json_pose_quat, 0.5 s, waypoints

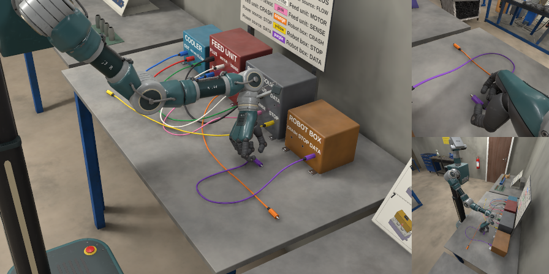R 553 -339 24, 25 -34 -91, -89 -44 -8, 14, tips 17 27 106, 17 67 108, 7 44 74, -10 40 66, -21 39 60. Base. Camera -196 -1412 989, 39 73 -57, 88 -48 0
{"arm": {"position": [0.553, -0.339, 0.024], "rotation": [0.078, 0.825, -0.522, 0.201], "gripper": 0.014, "thumb": [0.017, 0.027, 0.106], "index": [0.017, 0.067, 0.108], "middle": [0.007, 0.044, 0.074], "ring": [-0.010, 0.040, 0.066], "little": [-0.021, 0.039, 0.060]}, "base": [0.000, 0.000, 0.000]}

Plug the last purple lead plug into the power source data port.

{"arm": {"position": [0.554, -0.340, -0.004], "rotation": [0.082, 0.823, -0.525, 0.201], "gripper": 0.013, "thumb": [0.018, 0.027, 0.106], "middle": [0.007, 0.043, 0.074]}}
